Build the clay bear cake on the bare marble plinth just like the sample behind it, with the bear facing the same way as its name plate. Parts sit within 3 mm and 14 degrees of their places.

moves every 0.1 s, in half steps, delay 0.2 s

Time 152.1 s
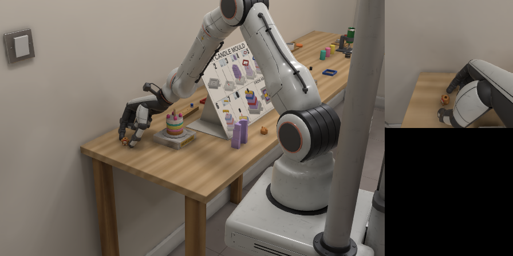C526 R443682607460587471441500581028t521531676i521599678m509561601r486557590l469556581e533555542

R506444514500508500500t501514497i502487497r500500496
R510436528500512500500t499490502i498511502m500500503r500500503l500500503
R515424543500518500500i498516504m500499505r500500503l500499504
R518414549500524500500i498513503r500500503
R519410553501526499500m500501503r500500502l500500502
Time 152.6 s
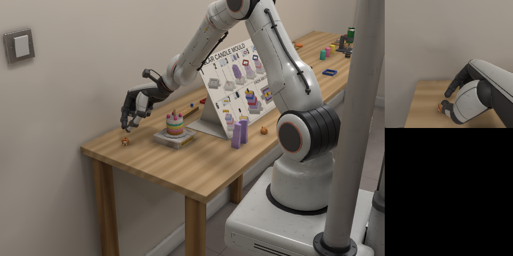C526 R444669611458587473446500584003t522549674i523584675m509561600r486557589l470556581e537550537

R518410554501526499500
R518410554501524499500
R518410554501524499500
R518408552501526499500
R518410552501528499500
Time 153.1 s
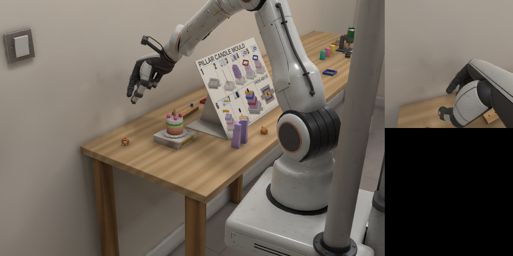C526 R448645626453587483467500594024t521535676i522598678m509562605r486557594l469556585e542543530

R516412550501528499500
R515422546501530499500
R513434536501534499500
R510452525501536499500
R506470517501536499500
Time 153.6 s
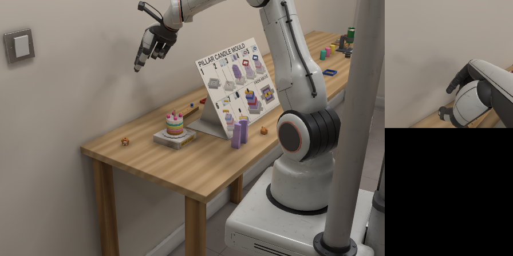C526 R452622641451587496493500600024t521535676i522598678m509562606r486558594l469556585e545541527

R503490506500538497500
R500506494500538497500
R498518485500536497500
R498526479500536497500
R496534472500538497500
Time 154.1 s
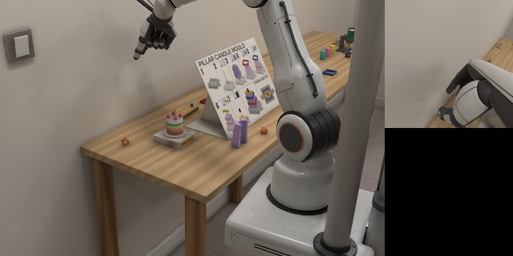C526 R454616646453587513527501596024t521535676i522598678m509562606r486558594l469556585e542540524

R493540466500538497500
R491544459500536497500
R490550452500536497500
R486554447500538497500
R483562441499538499500
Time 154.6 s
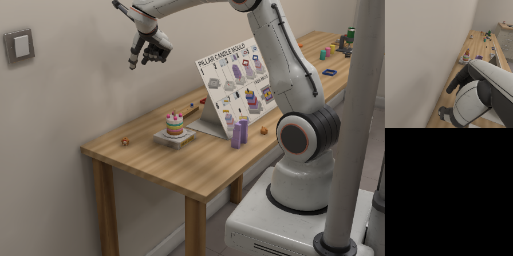C526 R453624640460587528558500581024t521535676i522598678m509562606r486558594l469556585e534543523

R483564436499536499500
R485566434497536497500
R483568433497538497500
R482570431497538497500
R482570431499536499500
